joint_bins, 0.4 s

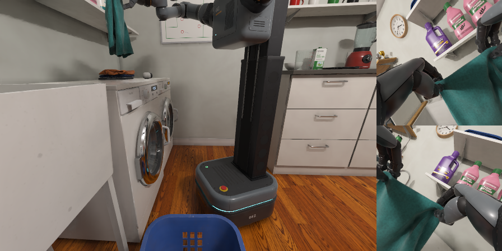R joints 112 96 -115 136 7 -45 111, 596 -165 1192, 66 13 -74, 74 3 67, 3, tips 19 41 122, 25 60 125, 6 61 125, -13 53 122. L joints 75 55 -66 126 11 -79 91, 595 -3 1194, 66 -15 -74, -74 5 -67, 0, tips 16 -43 121, 25 -60 125, 6 -60 125, -13 -52 121. Torso joints 642. Base. Camera 563 771 884, -29 -91 -31, -95 31 -2

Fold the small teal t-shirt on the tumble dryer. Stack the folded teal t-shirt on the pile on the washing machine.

128 128 128 127 128 129 128 0 128 128 128 128 128 128 128 128 128 128 128 128 128 128 128 127 128 128 128 0 128 127 128 128 128 128 128 128 128 128 128 128 128 35 119 169
